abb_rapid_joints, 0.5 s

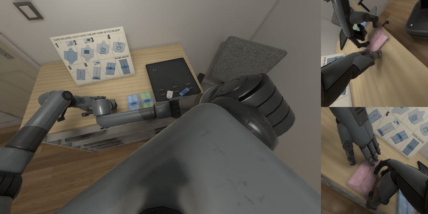R joints 28 11 -59 84 1 -84 90, 520 25 873, -11 12 -99, 90 -41 -15, 35, tips 17 12 111, 27 81 113, 6 44 75, -13 40 67. L joints 47 34 -57 70 78 -54 -83, 640 123 876, 40 12 -91, 27 93 24, 48, tips 71 -87 87, 34 -147 91, 6 -156 98, -22 -148 92. Torso joints 795. Base. Camera 98 -38 1529, 36 -27 -89, -61 -79 0
T_ROB_R: MoveAbsJ [27.6,11.2,-59.1,84.0,0.9,-83.7,90.4], vmax, fine, tool0;
T_ROB_R: g_MoveTo 34.5;
T_ROB_R: Set_thumb [16.8,11.6,111.1];
T_ROB_R: Set_index [27.0,81.4,112.6];
T_ROB_R: Set_middle [5.6,43.9,74.7];
T_ROB_R: Set_ring [-13.1,40.0,66.7];
T_ROB_L: MoveAbsJ [46.6,34.4,-57.2,70.1,78.1,-54.1,-83.5], vmax, fine, tool0;
T_ROB_L: g_MoveTo 47.6;
T_ROB_L: Set_thumb [70.8,-87.2,86.6];
T_ROB_L: Set_index [33.9,-146.8,91.4];
T_ROB_L: Set_middle [5.6,-155.9,98.1];
T_ROB_L: Set_ring [-22.3,-148.2,92.2];
Set_torso [794.9];
Set_base [0.0,0.0,0.0];

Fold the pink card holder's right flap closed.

T_ROB_R: MoveAbsJ [23.3,18.7,-56.0,97.8,1.7,-88.6,86.1], vmax, fine, tool0;
T_ROB_R: g_MoveTo 13.6;
T_ROB_R: Set_thumb [17.1,27.2,107.9];
T_ROB_R: Set_index [26.0,68.4,109.1];
T_ROB_R: Set_middle [5.6,43.9,74.0];
T_ROB_R: Set_ring [-13.2,40.0,66.8];
T_ROB_L: MoveAbsJ [45.1,36.1,-57.9,74.0,76.0,-53.6,-81.0], vmax, fine, tool0;
T_ROB_L: g_MoveTo 48.2;
T_ROB_L: Set_index [34.0,-150.4,83.9];
T_ROB_L: Set_middle [5.6,-157.4,95.4];
T_ROB_L: Set_ring [-22.2,-148.2,92.2];
Set_torso [794.0];
